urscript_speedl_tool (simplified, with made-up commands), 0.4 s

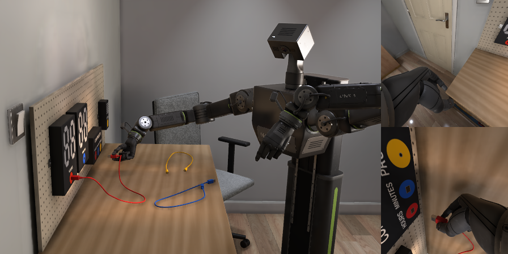R -304 568 1733, -55 5 -83, 1 100 6, 2, tips 13 28 104, 13 49 105, 6 38 54, -9 36 48, -18 35 44. L 210 373 1186, -31 84 45, 50 -26 83, 13, tips 12 -21 104, 13 -57 105, 6 -36 62, -8 -34 55, -18 -32 50. Base. Camera 654, 1 24 97, 100 -3 0

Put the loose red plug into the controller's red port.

right: speedl(in_tool([0.068, -0.002, 0.041, 0.09, -0.12, 0.01]), a=5)
right: rq_move(254)
right: set_thumb([0.001, 0.004, -0.001])
right: set_index([0.000, -0.003, 0.000])
right: set_middle([0.000, 0.000, 0.000])
right: set_ring([0.000, 0.000, 0.000])
right: set_little([0.000, 0.000, 0.000])
left: speedl(in_tool([0.000, -0.001, 0.000, 0.00, 0.00, 0.00]), a=5)
left: rq_move(215)
left: set_thumb([0.000, 0.000, 0.000])
left: set_index([0.000, 0.000, 0.000])
left: set_middle([0.000, 0.000, 0.000])
left: set_ring([0.000, 0.000, 0.000])
left: set_little([0.000, 0.000, 0.000])
set_base([0.000, 0.000, 0.000])
